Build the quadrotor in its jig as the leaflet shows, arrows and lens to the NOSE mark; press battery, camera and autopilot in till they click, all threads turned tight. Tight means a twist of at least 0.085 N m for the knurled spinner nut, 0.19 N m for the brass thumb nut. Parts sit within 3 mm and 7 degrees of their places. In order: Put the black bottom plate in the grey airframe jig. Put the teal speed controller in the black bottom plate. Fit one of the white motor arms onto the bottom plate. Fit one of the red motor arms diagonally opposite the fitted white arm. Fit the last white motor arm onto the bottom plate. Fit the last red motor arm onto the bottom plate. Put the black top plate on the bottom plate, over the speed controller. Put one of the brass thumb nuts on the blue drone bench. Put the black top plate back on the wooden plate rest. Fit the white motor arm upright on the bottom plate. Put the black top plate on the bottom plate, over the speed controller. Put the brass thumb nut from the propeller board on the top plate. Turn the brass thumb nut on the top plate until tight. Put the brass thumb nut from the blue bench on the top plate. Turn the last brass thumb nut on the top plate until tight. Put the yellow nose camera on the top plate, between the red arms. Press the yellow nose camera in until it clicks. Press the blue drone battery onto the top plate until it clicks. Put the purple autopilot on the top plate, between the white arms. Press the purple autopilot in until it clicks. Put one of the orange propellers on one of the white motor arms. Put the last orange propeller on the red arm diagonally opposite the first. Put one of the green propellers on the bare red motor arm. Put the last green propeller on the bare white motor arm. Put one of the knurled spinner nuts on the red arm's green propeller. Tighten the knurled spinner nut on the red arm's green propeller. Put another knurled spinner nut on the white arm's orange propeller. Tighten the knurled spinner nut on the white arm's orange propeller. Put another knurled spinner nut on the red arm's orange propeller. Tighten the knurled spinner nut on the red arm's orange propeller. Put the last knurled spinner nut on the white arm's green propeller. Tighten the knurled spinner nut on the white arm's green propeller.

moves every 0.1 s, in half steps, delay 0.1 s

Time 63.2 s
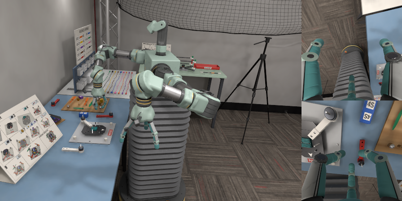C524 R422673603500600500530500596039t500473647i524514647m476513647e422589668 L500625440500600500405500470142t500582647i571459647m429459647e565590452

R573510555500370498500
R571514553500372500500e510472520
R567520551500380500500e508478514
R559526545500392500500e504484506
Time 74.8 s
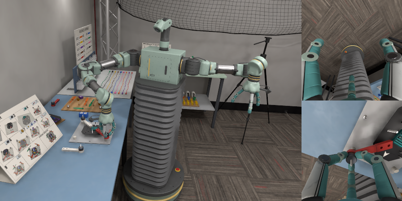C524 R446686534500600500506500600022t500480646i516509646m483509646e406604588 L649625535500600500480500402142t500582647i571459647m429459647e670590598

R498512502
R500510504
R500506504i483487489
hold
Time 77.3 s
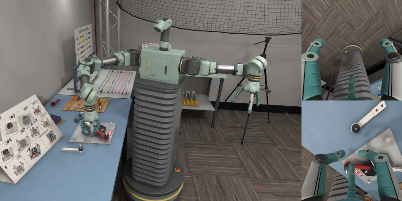C524 R423675516500600501457499590038t500473647i523513646m476513647e410595582 L649625535500600500480500402142t500582647i571459647m429459647e670590598

R433538451498452500500
R456542471498468500500
R478536488
R490524496
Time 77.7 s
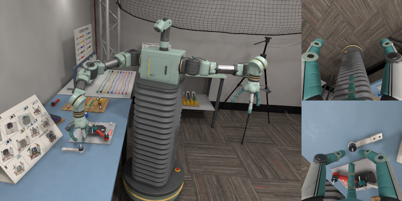C524 R415681509501600501438500579038t500473647i523513646m476513647e416601576 L649625535500600500480500402142t500582647i571459647m429459647e670590598

R496510500
hold
hold
hold
R500518504498498502500
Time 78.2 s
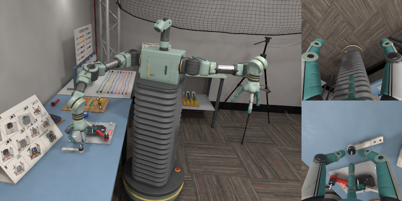C524 R414683509501600501437500578038t500473647i523513646m476513647e417602576 L649625535500600500480500402142t500582647i571459647m429459647e670590598

R498540504
R498560504
R498564502
R500550502
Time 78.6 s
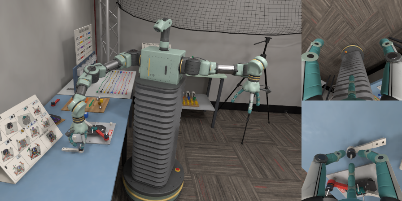C524 R414690509500600500437500577038t500473647i523513646m476513647e419607575 L649625535500600500480500402142t500582647i571459647m429459647e670590598

R500530502
hold
hold
hold
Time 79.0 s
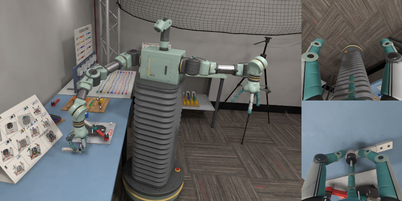C524 R414694509500600500437500577038t500473647i523513646m476513647e420609575 L649625535500600500480500402142t500582647i571459647m429459647e670590598

Rt500505500i496498501m505497500
R500500504
Rt500505500i496498500m506497499
Rt500505500i495497500m502500499
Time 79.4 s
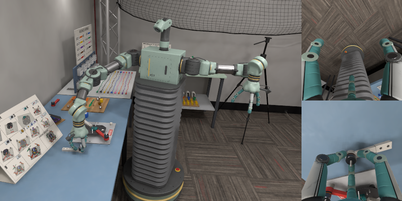C524 R414694509499600500437500577030t500478647i521512647m480511647e420609575 L649625535500600500480500402142t500582647i571459647m429459647e670590598

Rt500505500i495497500
Rt500500499
Rt500499500i496498500
Ri496498500m501500500
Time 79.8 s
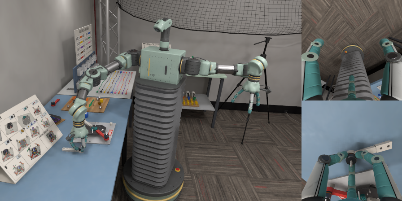C524 R414694509499600500437500577026t500479647i516509647m480512647e420609575 L649625535500600500480500402142t500582647i571459647m429459647e670590598

Ri496498500
Rt500504498i496498498m505497498
Rt500510496i489494494m513492494
Rt500516493i483490489m520488490
Rt500516492i482490488m520488488
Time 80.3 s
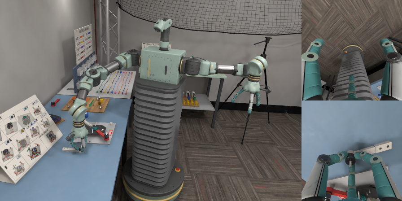C524 R414694509500600500437500577022t500481646i513507645m481511646e420610575 L649625535500600500480500402142t500582647i571459647m429459647e670590598

Rm520489489
Rt500515493i482490489
Rm519488489
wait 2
R500484504
R498470506500504500500
R494458510500518500500
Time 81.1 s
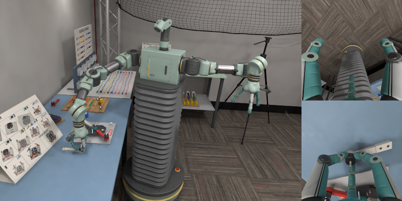C524 R414694509500600500437500577021t500481646i513507645m481511646e419609575 L649625535500600500480500402142t500582647i571459647m429459647e670590598

R488454520500540500500
R480454532500572500500
R473458544500598500500
R469460550500620500500
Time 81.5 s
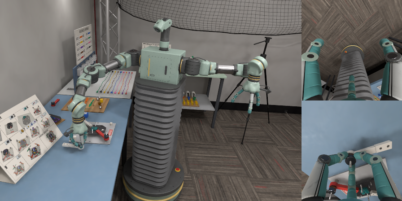C524 R412687511500600500456500590021t500481646i513507645m481511646e414604579 L649625535500600500480500402142t500582647i571459647m429459647e670590598

R467464556500630500500
R465468556500634500500
R465472558500636500500
R465476558500636500500
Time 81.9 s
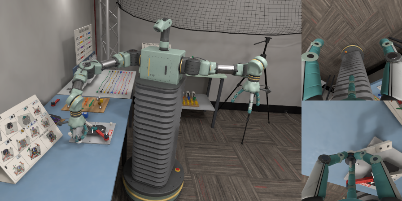C524 R408683518499600500513500599021t500481646i513507645m481511646e407601585 L649625535500600500480500402142t500582647i571459647m429459647e670590598

R465480558500636500500
R465484556500636500500
R465488556500636500500
R467494554502630500500
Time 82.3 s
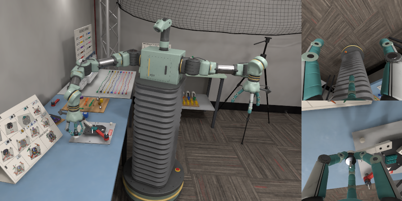C524 R402679528500600500582500558021t500481646i513507645m481511646e399600597 L649625535500600500480500402142t500582647i571459647m429459647e670590598

R469500550500618500500
R476512538500590500500
R484520526500562500500
R492522516500534498500
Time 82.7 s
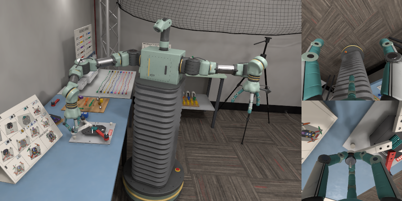C524 R397680535500600500600500501021t500481646i513507645m481511646e396602603 L649625535500600500480500402142t500582647i571459647m429459647e670590598

R496516508
hold
Ri482491490
hold
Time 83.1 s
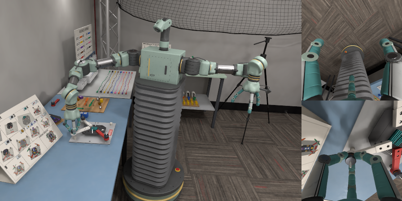C524 R397683536500600500600500491021t500481646i513507645m481511646e396604603 L649625535500600500480500402142t500582647i571459647m429459647e670590598

hold
R500498502
R500502502500502500500
R498506502500504500500
